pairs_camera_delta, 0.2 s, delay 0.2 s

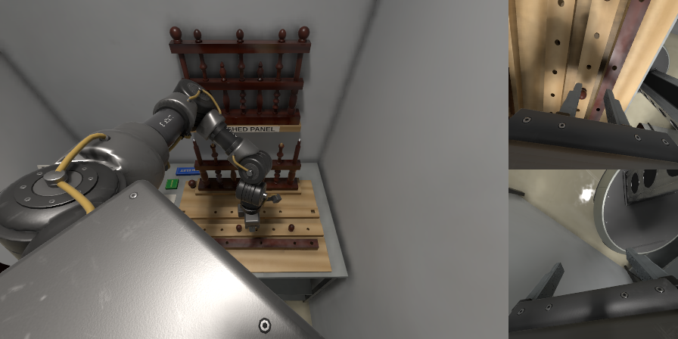R 206 863 564, -1 63 78, -77 -50 40, 110. L -8 195 757, 0 64 77, 4 77 -64, 40. Base. Head 39 50. Camera 1609, 0 -64 -77

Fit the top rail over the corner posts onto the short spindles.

R: position x=+0 y=+0 z=+0 | L: position x=+34 y=+68 z=+16 rotation rx=+0.0 ry=+2.0 rz=+1.9 | base forward=+0 left=+0 turn_left=+0.0 | head pan=-0.1 tilt=+0.0
